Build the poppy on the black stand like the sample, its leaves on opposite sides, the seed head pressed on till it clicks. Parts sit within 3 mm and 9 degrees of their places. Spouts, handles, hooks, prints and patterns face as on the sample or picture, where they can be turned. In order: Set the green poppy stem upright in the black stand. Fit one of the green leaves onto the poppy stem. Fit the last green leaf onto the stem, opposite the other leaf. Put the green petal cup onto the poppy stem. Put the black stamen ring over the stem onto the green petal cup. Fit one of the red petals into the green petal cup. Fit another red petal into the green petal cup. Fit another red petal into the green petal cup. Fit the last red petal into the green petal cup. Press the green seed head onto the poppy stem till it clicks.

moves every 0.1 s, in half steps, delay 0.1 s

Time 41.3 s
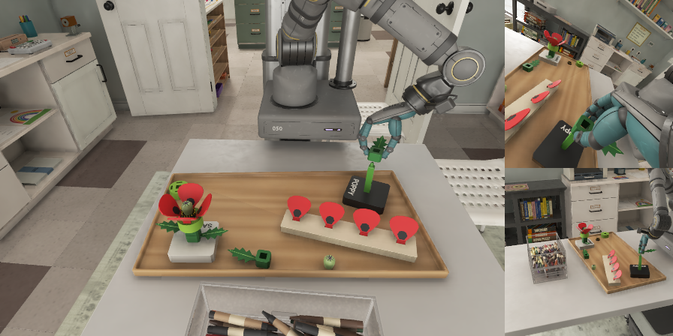C536 R560591388488597477412501548023t513520604i518556605m503556605e530511423

R493526498504498494500
R495530498
R496536500
R500546500
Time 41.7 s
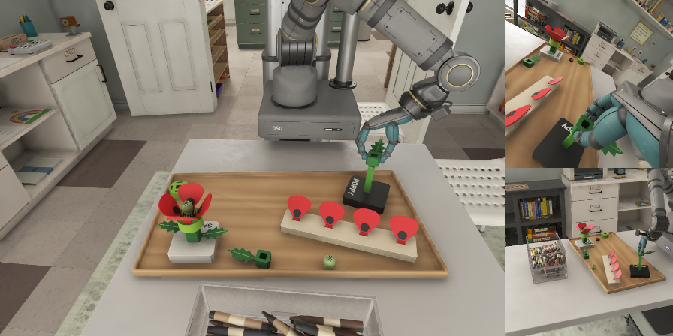C536 R559595388491597479412502547023t513520604i518556605m503556605e529512422

R500556500501498502500
R502566499501498504500
R502570499500498504500
R503568501
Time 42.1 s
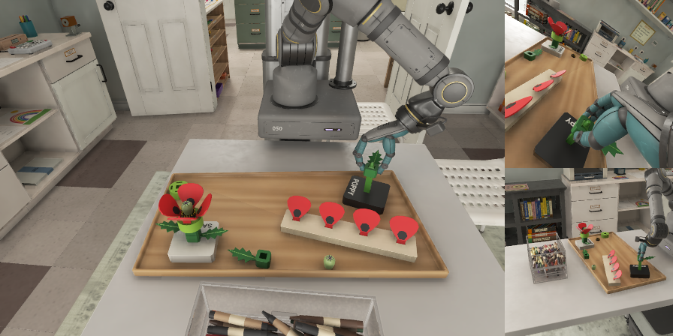C536 R559603388491597480411501546023t513520604i518556605m503556605e531516419

R502560499499500503500
R502544499
R500528500
R498514501
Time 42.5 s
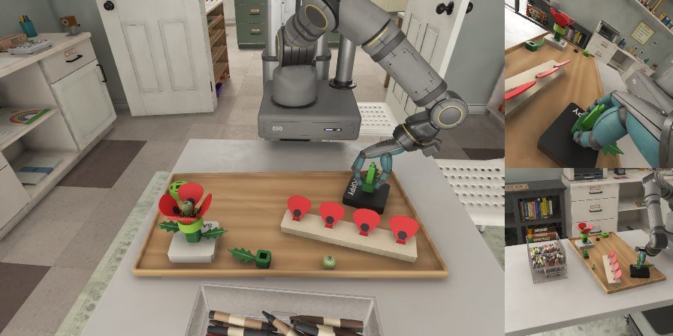C536 R560613388488597479411499546023t513520604i518556605m503556605e534522415

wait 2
Rt500510498i500493498m501496499
R499502498t500503500i500498500m500498500
Rt500499500i500501500m500501500
R500500500t500499500i500502500
R501492502t500498500i500502500m500502500
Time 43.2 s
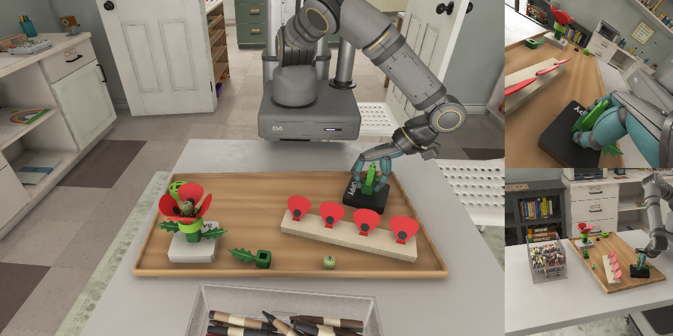C536 R560615388489597479411499546025t513519605i518557606m503557605e534523414

R500480504t500498500i500502500m500502500
R504458509t500495500i500506500m500506500
R505440513t500496500i500505500
R507426517
